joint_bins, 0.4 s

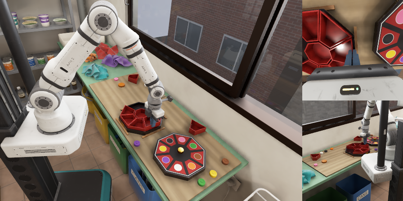R joints -4 34 117 0 29 -23, 524 30 887, 0 0 -100, 46 -89 0, 2. Torso joints 538. Base. Camera 397 -691 1601, 12 79 -61, 99 -10 6

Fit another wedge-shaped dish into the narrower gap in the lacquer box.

128 132 128 128 124 128 0 128 128 128 128
